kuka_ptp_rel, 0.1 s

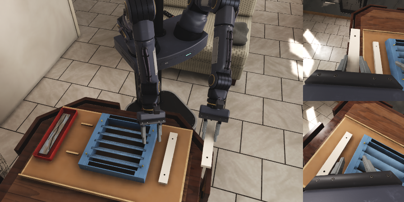R joints 1 48 -23 116 23 -27 -31, 500 -362 857, 53 -31 -79, -24 -95 21, 56. L joints -31 74 -6 65 10 11 -28, 642 -181 913, 47 -47 -74, -70 -71 1, 35. Torso joints 576. Base. Camera 1010 -652 1749, -58 33 -74, 51 86 -2

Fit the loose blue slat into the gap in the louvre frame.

R: PTP_REL {A1 -4.50, A2 2.51, A3 -1.80, A4 -2.41, A5 9.96, A6 0.87, A7 1.13}
L: GRIP(25.4)
